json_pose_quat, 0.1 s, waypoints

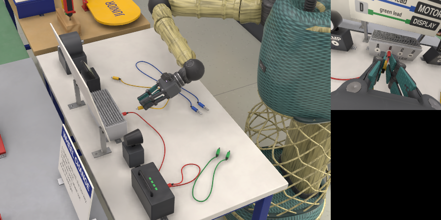R 706 48 92, 88 12 -46, 11 -99 -5, 13. Camera 966 1433 1313, -18 -72 -67, -97 23 2
{"arm": {"position": [0.706, 0.048, 0.092], "rotation": [0.051, -0.855, -0.033, -0.515], "gripper": 0.013}}

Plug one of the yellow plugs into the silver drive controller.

{"arm": {"position": [0.725, 0.080, 0.070], "rotation": [0.055, -0.852, -0.045, -0.518], "gripper": 0.000}}
